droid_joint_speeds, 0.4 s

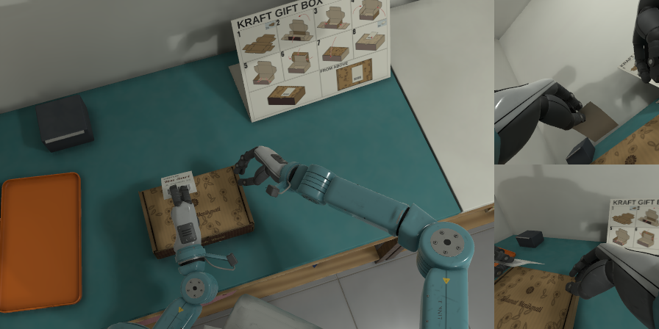R joints 86 8 -102 77 70 -22 71, 514 157 146, -27 61 -74, 92 40 -1, 12, tips 15 33 124, 21 60 125, 4 61 125. L joints -14 13 -20 129 -83 -53 76, 434 280 172, 75 42 -51, -45 -25 -86, 0, tips 16 -42 124, 23 -52 125, 4 -53 125. Torso joints 306. Base. Camera 66 48 1338, 37 8 -93, 21 -98 0

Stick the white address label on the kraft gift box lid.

[-0.03, -0.07, 0.04, 0.01, -0.20, -0.06, 0.19, 0.87, 0.000, 0.000, 0.000, 0.000, 0.000, 0.000, 0.000, 0.000, 0.000, 0.13, 0.00, -0.50, -0.29, -0.40, -0.41, 0.25, 1.00, 0.000, 0.000, 0.000, 0.000, 0.000, 0.000, 0.000, 0.000, 0.000, 0.001, 0.000, 0.000, 0.000]
